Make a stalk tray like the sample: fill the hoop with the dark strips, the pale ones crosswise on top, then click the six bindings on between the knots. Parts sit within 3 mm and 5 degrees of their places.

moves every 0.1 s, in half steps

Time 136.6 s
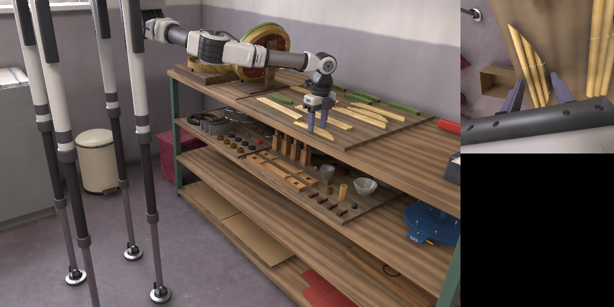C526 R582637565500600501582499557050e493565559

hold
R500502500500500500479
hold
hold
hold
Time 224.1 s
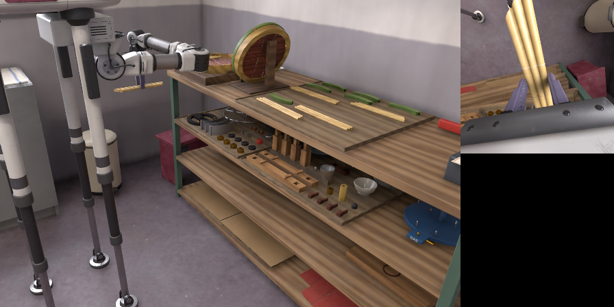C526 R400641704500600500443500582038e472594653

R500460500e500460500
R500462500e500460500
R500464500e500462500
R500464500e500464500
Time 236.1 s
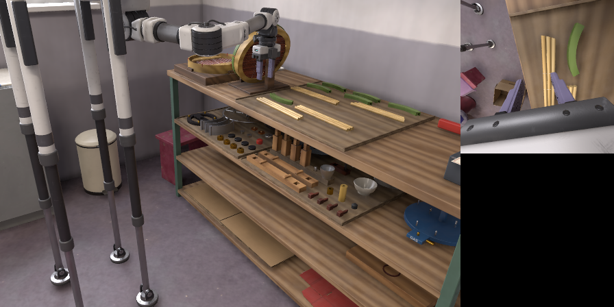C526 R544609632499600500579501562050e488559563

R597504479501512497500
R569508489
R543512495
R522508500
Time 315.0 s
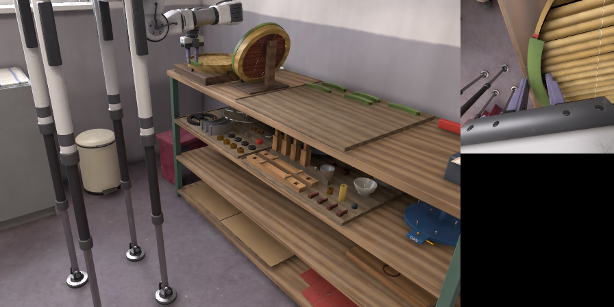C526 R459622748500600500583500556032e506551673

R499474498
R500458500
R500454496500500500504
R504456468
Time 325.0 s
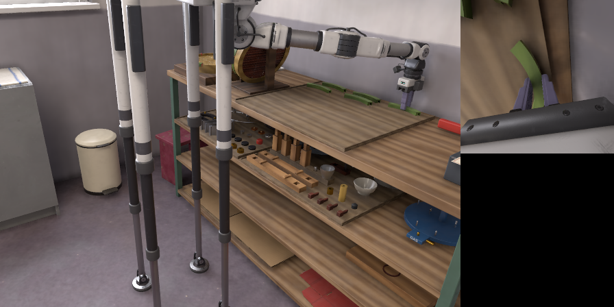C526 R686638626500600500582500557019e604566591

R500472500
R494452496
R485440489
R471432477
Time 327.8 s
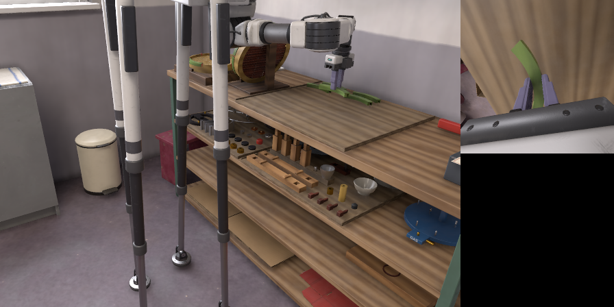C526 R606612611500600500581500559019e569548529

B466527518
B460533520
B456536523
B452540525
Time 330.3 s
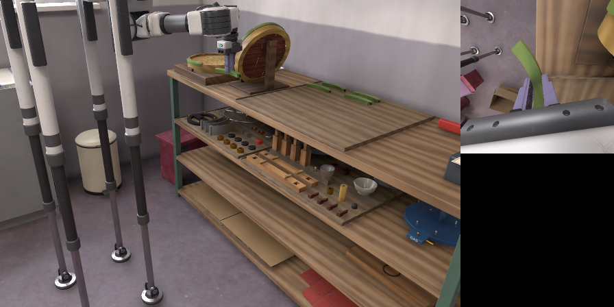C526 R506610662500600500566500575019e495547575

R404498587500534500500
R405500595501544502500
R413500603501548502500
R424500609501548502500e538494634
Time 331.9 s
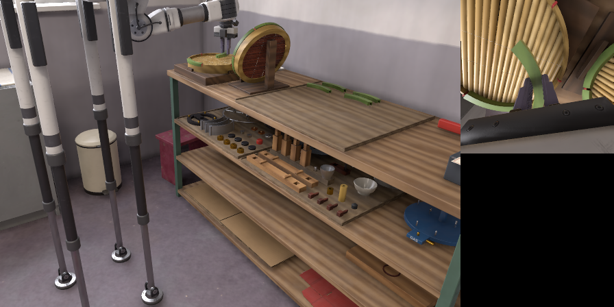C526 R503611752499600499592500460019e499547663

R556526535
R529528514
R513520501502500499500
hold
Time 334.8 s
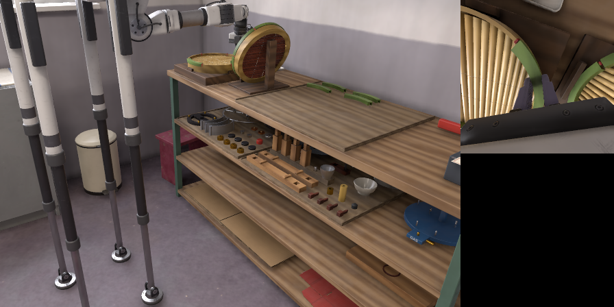C526 R520618752501600501590500457019e498552665

hold
R498512501
R498504501
hold
hold
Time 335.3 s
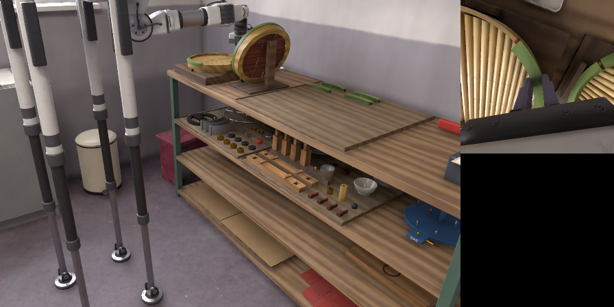C526 R520618752501600501590500457019e498552665

R496504502
R495504504
hold
R496506502
R497506499
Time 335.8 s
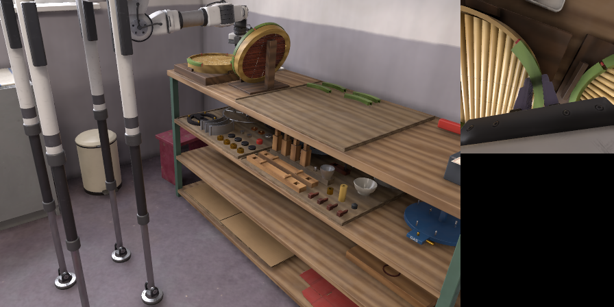C526 R520619752501600500590499457019e498552665

R500508500
R502506499
hold
hold
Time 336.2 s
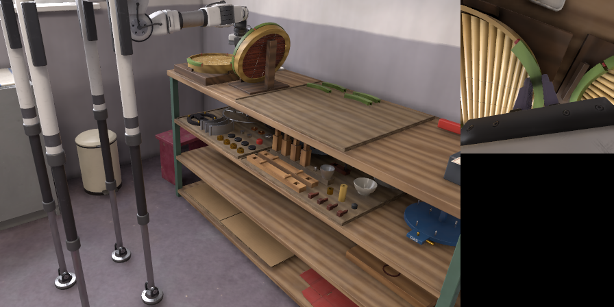C526 R520620752500600500590500457019e498553665

R500500500
hold
R500504500
R500508500499500503500
R500512500
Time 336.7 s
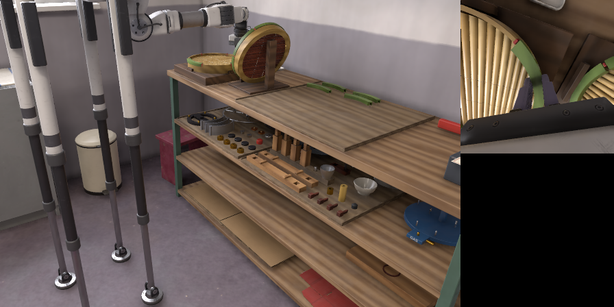C526 R520621752499600500590500457019e498553666

R498514501
R498518501
R500520500
R500522500498500501500
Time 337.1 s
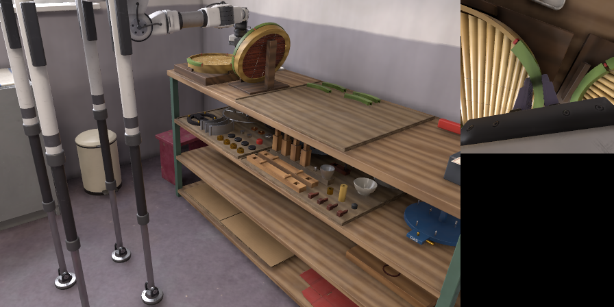C526 R520621752500600500590500457019e498554666

hold
R500516500
R498510501
R498506501
hold
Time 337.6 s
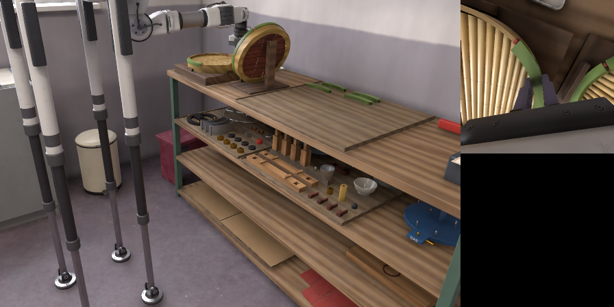C526 R520621752500600500590500457019e498554666

hold
R500504500498500501513
R500502500
R500500500500500500500
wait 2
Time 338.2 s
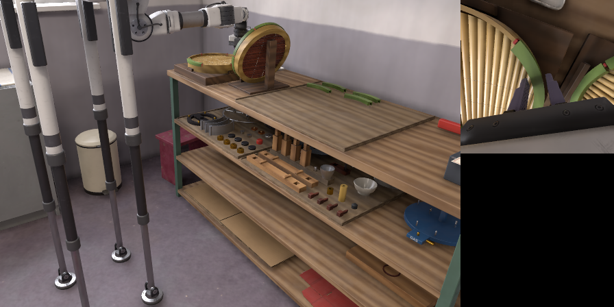C526 R520621752500600500590500457032e498554665

hold
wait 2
R500488500
R500474500
R500460500
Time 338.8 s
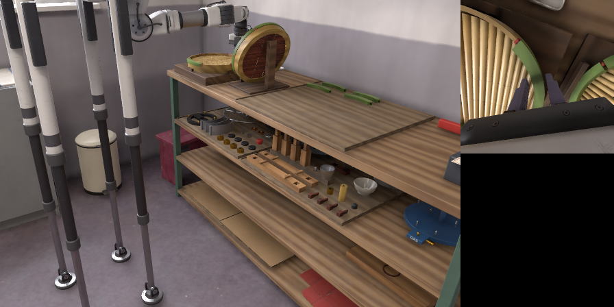C526 R520619752500600500590500457032e498552665

R495456498500500500504
R466462486
R432474467500498500500
R407484443500490500500
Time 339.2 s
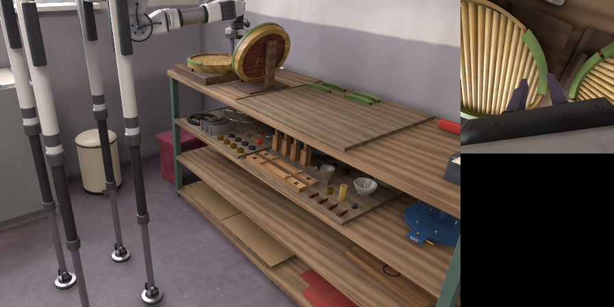C526 R514611749500600500591500458036e500547661

R398490425498484501500
R400496409498478501500e527484413
R408500397498474501500e525490408
R421502386499470503500
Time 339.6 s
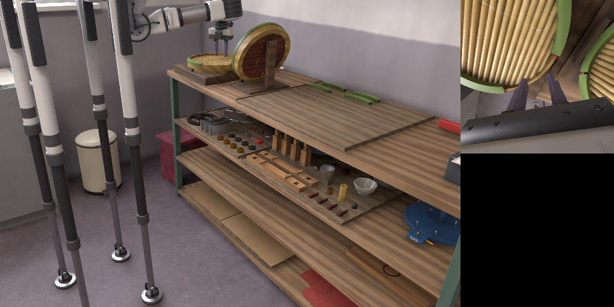C526 R494610733501600500596499471036e505543644

R433500378499470503500
R449500372498470501500
R463500368498468501500
R481502365498468501500
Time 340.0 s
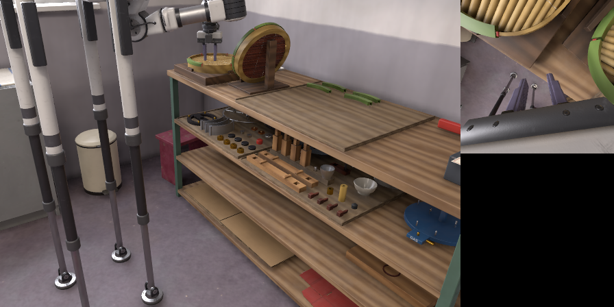C526 R483609708501600501600499492036e507541622

R498502363499470503500
R520502364499470503500
R537500368498470501500
R555500376498468501500
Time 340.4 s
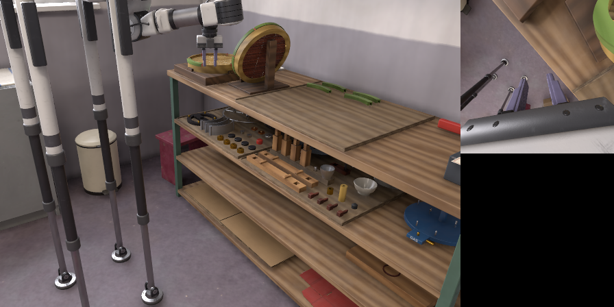C526 R485610681500600501599499513036e503541593

R569500383498468501500
R586502393498470501500
R599500405500470500500
R609500418500470500500
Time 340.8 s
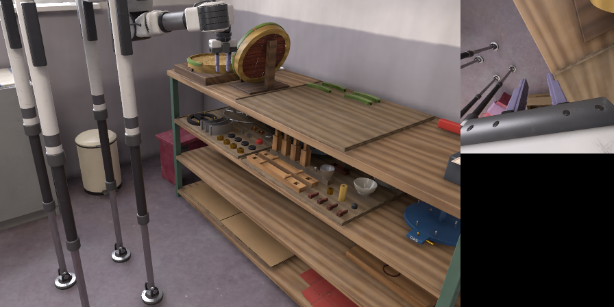C526 R499610661500600500595500531036e491544570

R616500431500470500500
R622502445499474498500
R626502459499476498500
R617504474499484498500
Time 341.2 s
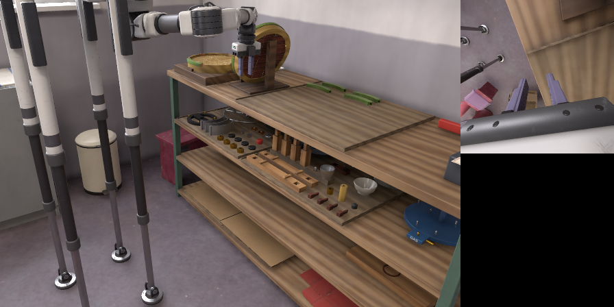C526 R522610647500600500587500549036e488546565

R601508489499490498500
R573508498
R547508504
R524504505
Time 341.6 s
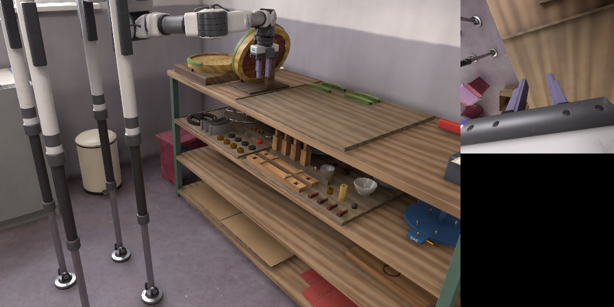C526 R541611644500600500584500555036e492548570

hold
R501500502500500500500
hold
hold
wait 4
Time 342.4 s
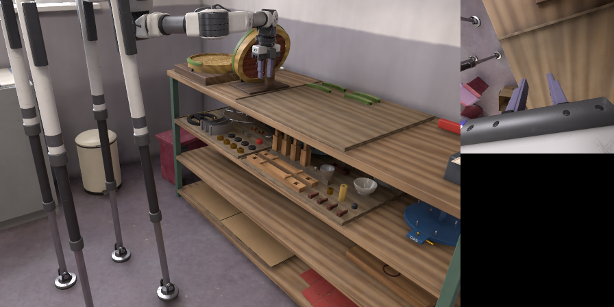C526 R542612645500600500584500555036e492548571

B503498500
B509492500
B518484500
B528476500
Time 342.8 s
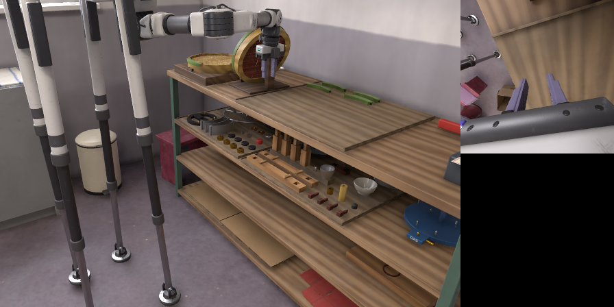C526 R548611645500600500584500555036e497548570

B537470500
R501502502 B544464499
B548461499
B550459500
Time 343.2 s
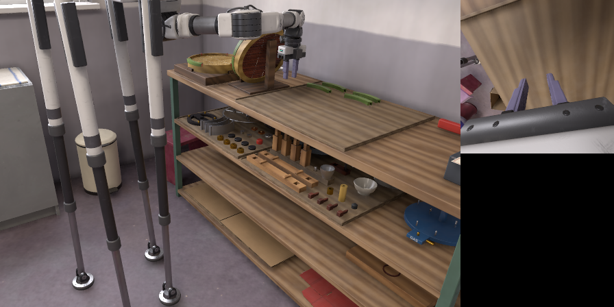C526 R571612644500600500584500555036e518548570

B549459500
B546461500
B542465500
B535471500
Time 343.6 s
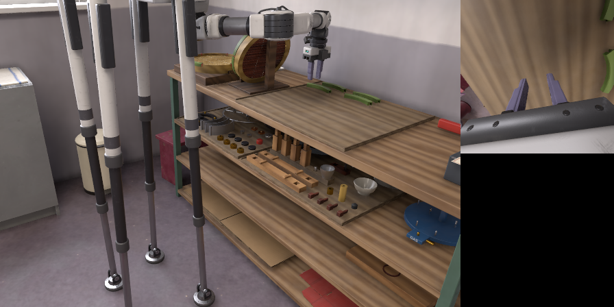C526 R596612643500600500584500555036e543548569

B527478500
B517486500
hold
hold
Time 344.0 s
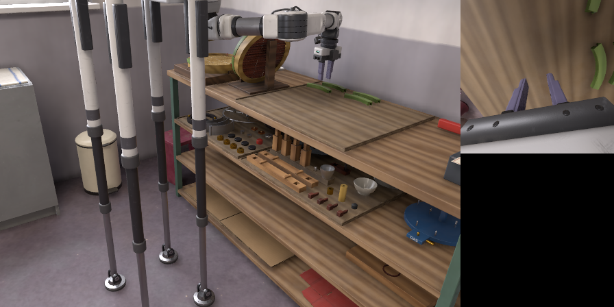C526 R604612643500600500584500555036e554548569

hold
hold
hold
hold
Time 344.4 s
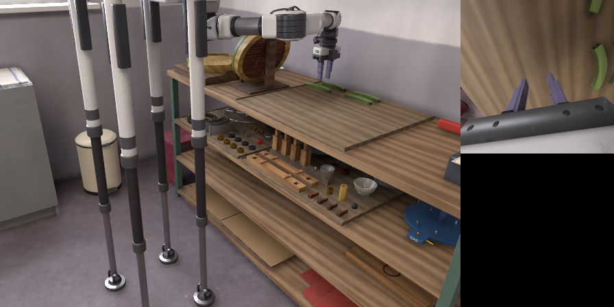C526 R603612643500600500584500555036e553548569

hold
R516492507
R539486516
R571488531
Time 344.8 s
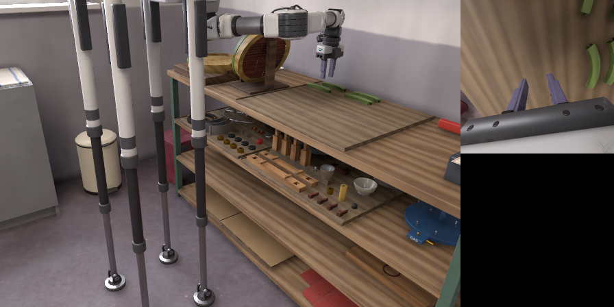C526 R608610645500600500584500555036e555548571

R599494541
R615500548
R620506550
R617522549
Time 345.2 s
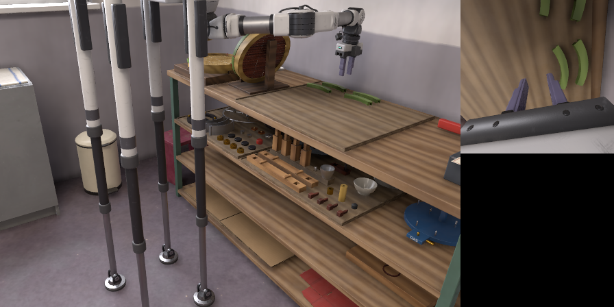C526 R631610654499600500584501555036e564549590

R610542546501498497500
R583562533
R552572522
R525562509
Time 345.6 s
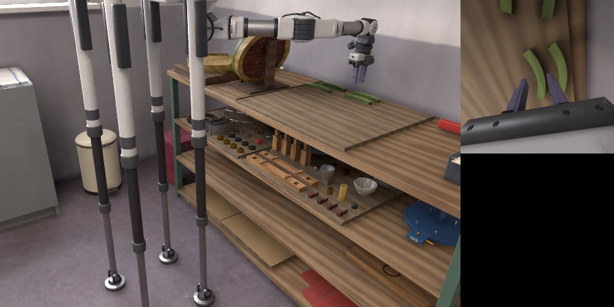C526 R645623660499600500583501555036e569557612

R510544503
R502524499
R500510500
hold
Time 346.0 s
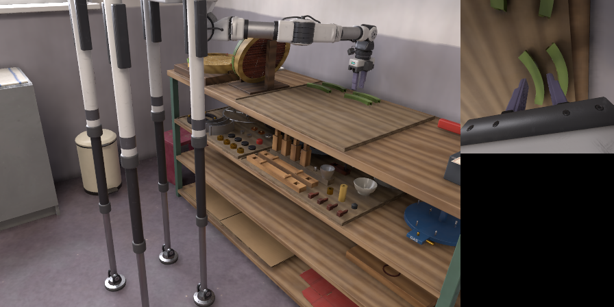C526 R646627660500600500583500555036e570560613

hold
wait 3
R497500499
hold
hold
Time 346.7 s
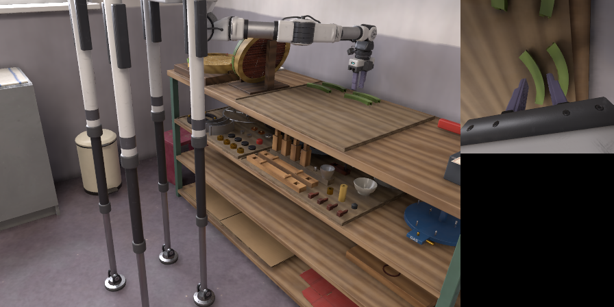C526 R646627660500600500583500555036e570560613

hold
R507500491
R512500482500498500500
R513500479
R510500483500498500500
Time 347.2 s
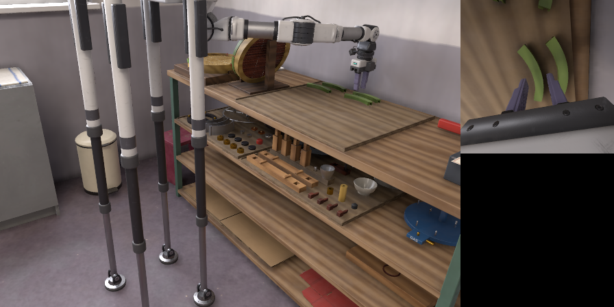C526 R647627657500600500583500556036e570560613

hold
R502500495
hold
hold
hold
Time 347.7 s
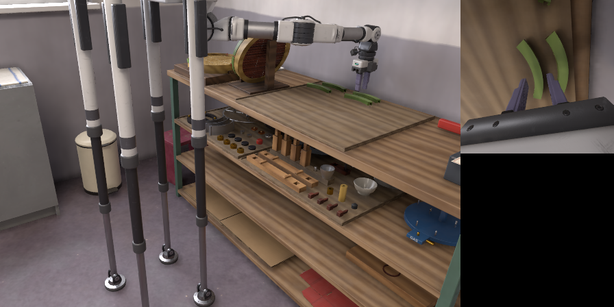C526 R648627656500600500582500557036e570560613

R501514502499498498500
R501528502
R500542500
R502544499
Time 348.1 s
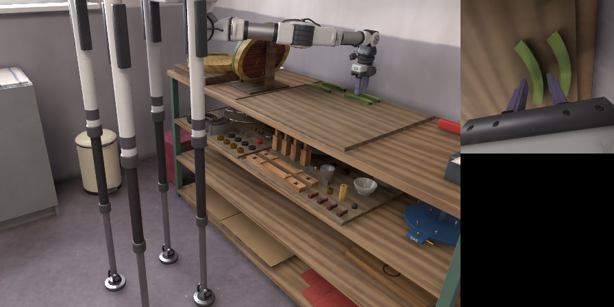C526 R648633656500600500582500557036e569562613

R500538500
R500526500
R500514500
hold
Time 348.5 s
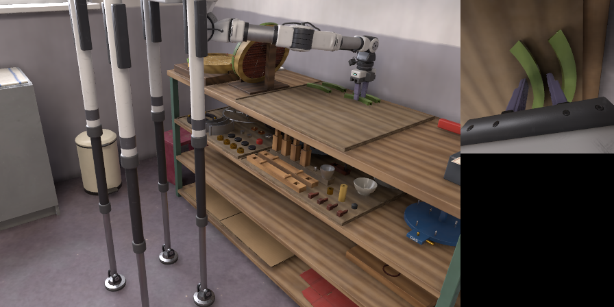C526 R648637656500600500582500557036e569566614

hold
R500500500500500500474
hold
hold
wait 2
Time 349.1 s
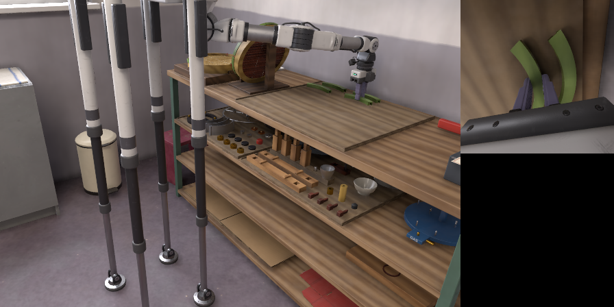C526 R648638656500600500582500557019e569566614

hold
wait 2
R500486500
R499472498
R493452494
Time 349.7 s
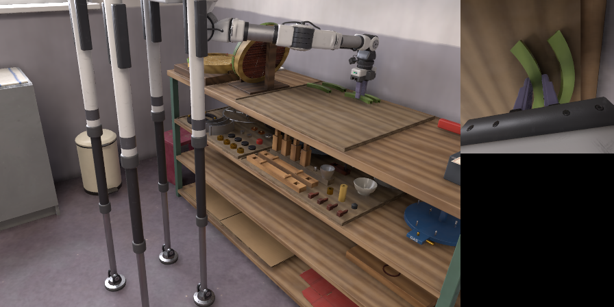C526 R648635656501600500582500557019e569564614

R485442489501500502500
R472430479
R460428471
R451428477500506500500
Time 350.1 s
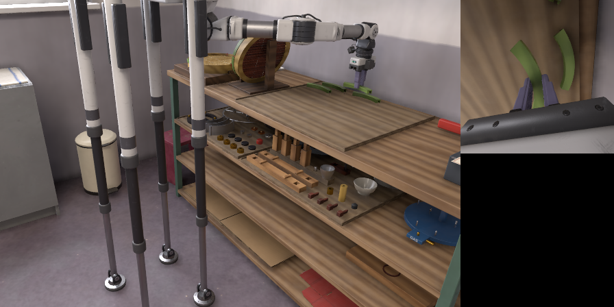C526 R643622652501600500582500557019e568557603

R445434492501514502500
R425450503499532503500
R405466505499552503500
R393480503501562502500
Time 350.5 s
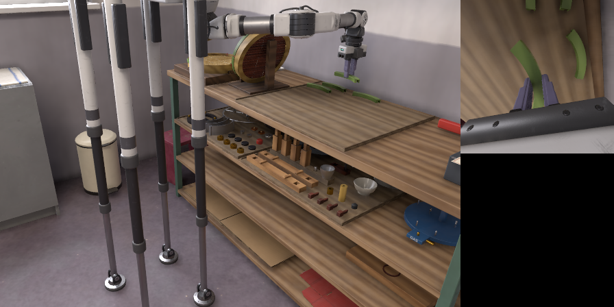C526 R629611652501600500592499539019e564549589

R390488502501566502500
R389496504501566502500e473488444
R388500507502566504500
R389502504502566504500
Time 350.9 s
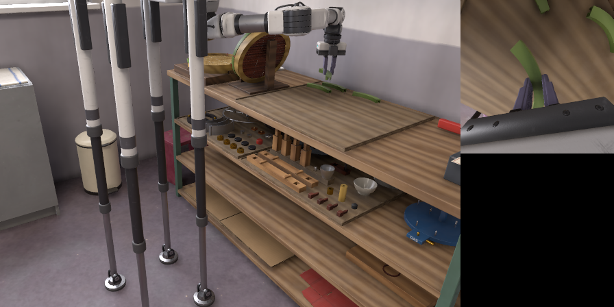C526 R610609652501600500600499500019e558546577

R391502504499562503500
R400504504499550503500
R413506503501536502500
R436510502501520502500
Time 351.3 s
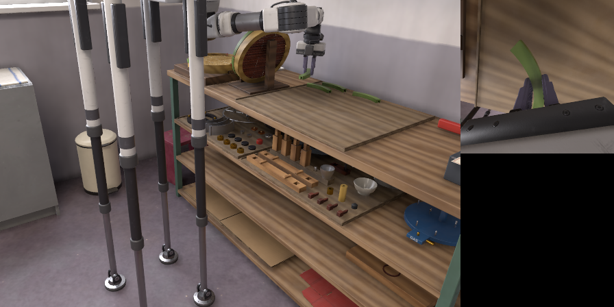C526 R587610654501600500592500460019e554543571

R461512501
R482510503
hold
hold
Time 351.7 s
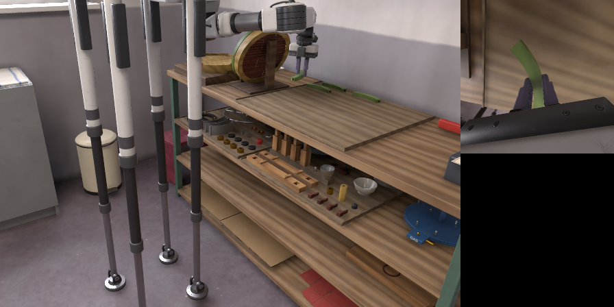C526 R582612654500600500590500457019e553543569

hold
B499501500
B493505500
B483514500
B472524500
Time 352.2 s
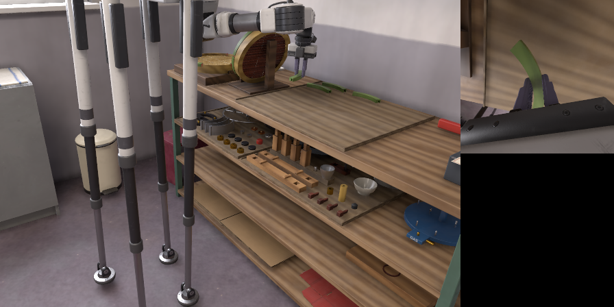C526 R579612654499600500590501457019e550543570

B462532500
B457536500
B456537500
B460534500
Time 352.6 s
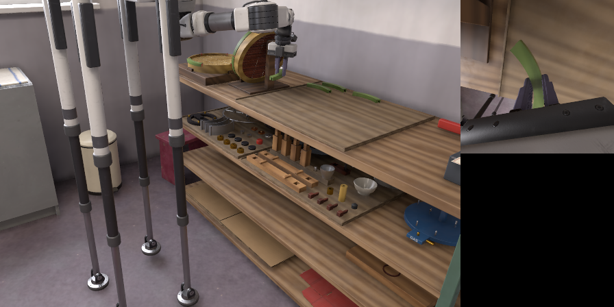C526 R560612655500600500590500457019e528543570

B467527500
B477519500
R504502498 B489509500
hold
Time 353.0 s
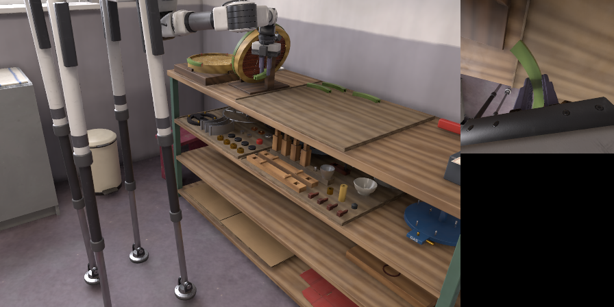C526 R543611655500600500590500457019e515543571

hold
hold
hold
hold
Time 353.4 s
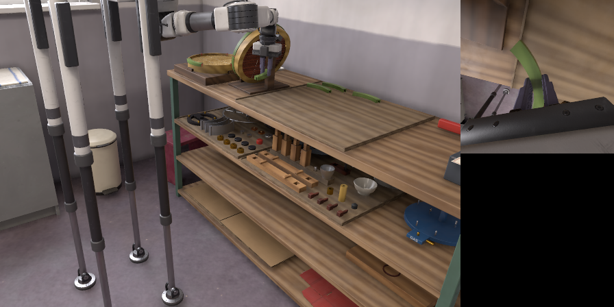C526 R544612655500600500590500457019e515543571

hold
hold
hold
R482492492
R459480484
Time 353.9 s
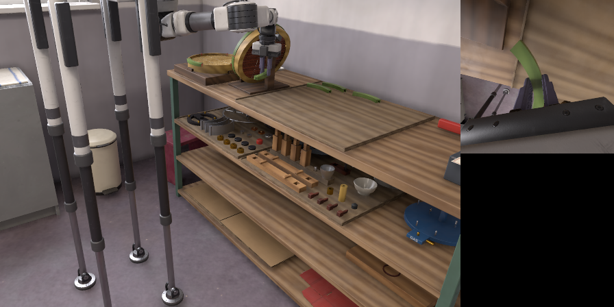C526 R543611655500600500590500457019e515543570

R425462481500506500500
R401446485498512501500
R387436494499520503500
R386432506499526503500
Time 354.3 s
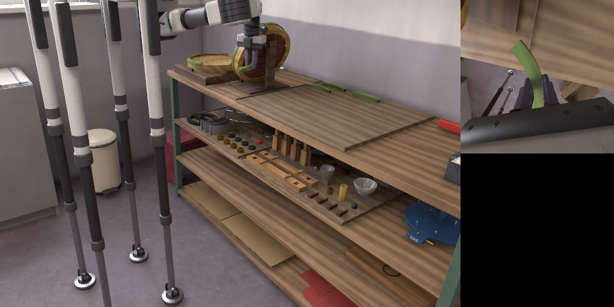C526 R525601652501600500587500450019e508535564

R385430519499530503500
R386430534499532503500e507460527
R388434548499532503500e529474551
R393442561501532502500e549488577
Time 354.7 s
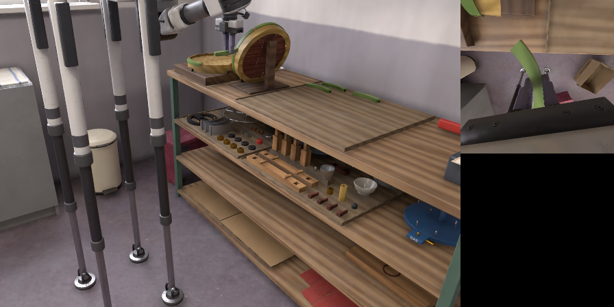C526 R505589657500600500576500435019e508526569

R399454576500534500500e567494611
R406466593500534500500e576500642
R417486608499532503500e566492665
R431504617501532502500e551500671
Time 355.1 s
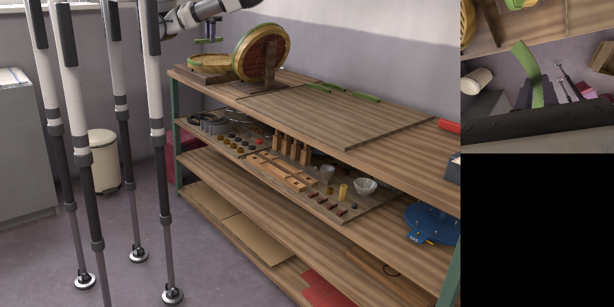C526 R485580673501600500559500419019e522524596

R448524621501532502500e538514666
R464542623502532499500e528534657
R482556624502532499500e512532640
R494564623502534499500e499526624
